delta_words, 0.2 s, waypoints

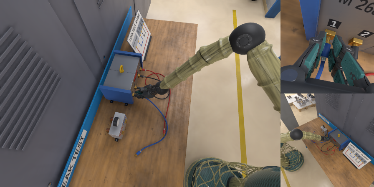R -71 986 484, -68 71 16, 23 0 97, 17. Base. Camera 1066, -5 89 45, 100 6 0

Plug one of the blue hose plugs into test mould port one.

R left 6 away 2 tipaway 0 close 17 B500500500
